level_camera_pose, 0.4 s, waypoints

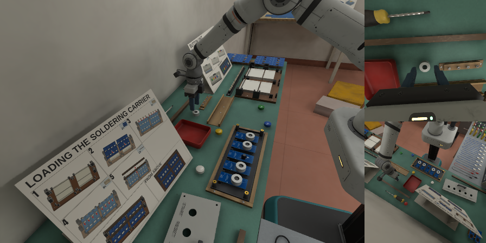R 26 516 795, 0 100 0, 44 0 90, 46. Base. Camera 1370, -4 61 79, 100 6 0
R507629449500600500544500590046 B500500500

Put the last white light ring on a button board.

R508637448
